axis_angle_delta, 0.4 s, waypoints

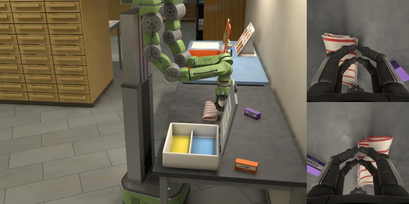R 470 -54 74, -1 0 -100, -98 -17 1, 0, tips 18 -5 147, 18 11 147, -18 9 147, -18 -7 147. L 443 119 75, -1 0 -100, 99 17 -1, 0, tips 18 5 147, 18 -11 147, -18 -9 147, -18 6 147. Base. Camera 790 -1925 939, -35 85 -40, 93 37 -3

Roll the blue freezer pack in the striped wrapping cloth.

right position: 1.1 0.2 -3.8; rotation: 0.29 -0.94 -0.17 0.6; thumb: 0.0 0.6 -0.6; index: 0.0 -1.6 -0.9; middle: 0.0 -1.5 -1.0; ring: 0.0 1.4 -0.9
left position: 1.3 0.2 -3.9; rotation: -0.07 -0.99 0.07 0.6; thumb: 0.0 -0.6 -0.6; index: 0.0 1.5 -0.9; middle: 0.0 1.5 -0.9; ring: 0.0 -1.3 -0.9
base: 0.0 0.0 0.0
